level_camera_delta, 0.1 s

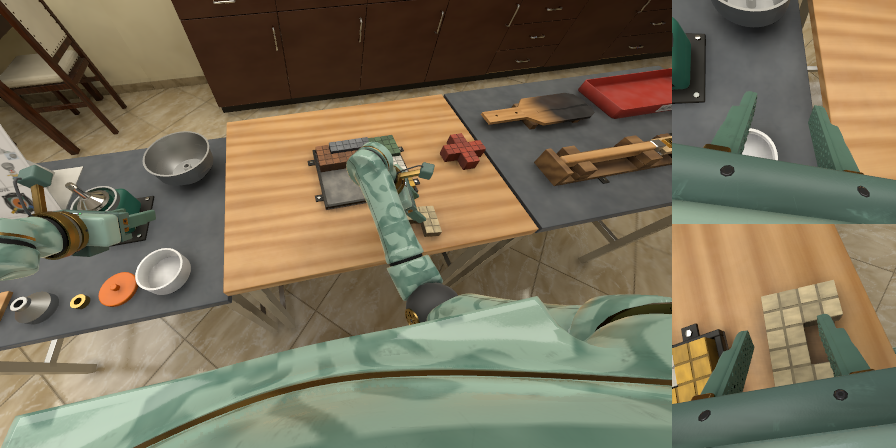R 206 521 360, 67 74 4, 7 -1 -100, 61. L -404 418 268, 3 71 70, 100 1 -5, 50. Base. Camera 574, 0 86 51, 100 0 0

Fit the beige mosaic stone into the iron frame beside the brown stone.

R498505500 B500500500
